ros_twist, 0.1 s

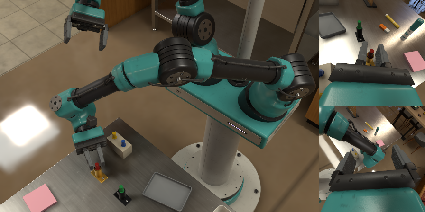R 493 -260 344, 69 61 -39, 72 -55 42, 94. L 659 -82 69, 45 85 -27, 89 -46 0, 24. Camera 1006 461 1043, -50 -43 -75, -65 76 1

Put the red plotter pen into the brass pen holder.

right_twist: {linear: {x: 0.000, y: 0.000, z: 0.000}, angular: {x: 0.00, y: 0.00, z: 0.00}}
right_gripper: {position: 0.094}
left_twist: {linear: {x: -0.023, y: -0.051, z: 0.125}, angular: {x: 0.00, y: 0.00, z: 0.00}}
left_gripper: {position: 0.060}
